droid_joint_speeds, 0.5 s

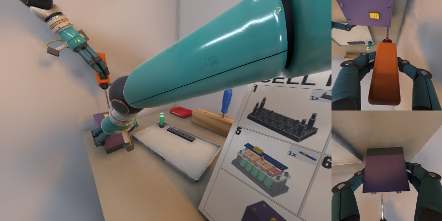R joints 100 -10 -95 62 64 -28 -52, 369 379 54, 20 67 -71, -96 28 0, 74, tips 0 -48 146, 12 43 146, -12 43 147. L joints 128 29 118 105 94 86 -30, 433 512 258, 51 -17 -84, 29 96 -1, 35, tips 0 25 145, 12 -27 146, -12 -27 146. Torso joints 472. Base. Head 33 20. Camera 186 51 265, 79 51 -34, 54 -84 0

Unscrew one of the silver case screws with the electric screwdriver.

[0.00, 0.00, 0.00, 0.00, 0.00, 0.00, 0.00, 0.54, 0.000, 0.000, 0.000, 0.000, 0.000, 0.000, 0.000, 0.000, 0.000, -0.04, 0.00, 0.03, 0.00, 0.03, -0.02, -0.04, 0.84, 0.000, 0.000, 0.000, 0.000, 0.000, 0.000, 0.000, 0.000, 0.000, 0.000, 0.000, 0.000, 0.000, 0.00, 0.00]
